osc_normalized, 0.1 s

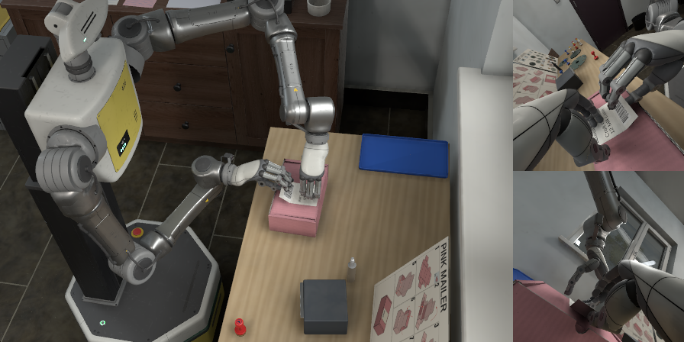R 543 43 846, 85 -7 -53, 53 -4 85, 26, tips 15 29 134, 25 71 136, 6 70 135, -12 71 131. L 612 64 832, 1 12 -99, 0 99 12, 41, tips 14 -22 134, 24 -79 135, 7 -79 135, -11 -79 131. Base. Camera 777 -1093 2259, -17 63 -76, 98 19 -6

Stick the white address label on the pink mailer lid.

[-0.009, 0.000, -0.002, 0.000, 0.000, 0.000, 0.55, 0.002, 0.007, 0.001, 0.000, 0.000, 0.000, 0.000, 0.000, 0.000, 0.000, 0.000, 0.000, 0.000, 0.000, 0.000, 0.000, 0.000, 0.000, 0.09, 0.000, 0.000, 0.000, 0.000, 0.000, 0.000, 0.000, 0.000, 0.000, 0.000, 0.000, 0.000, 0.000, 0.000, 0.000]
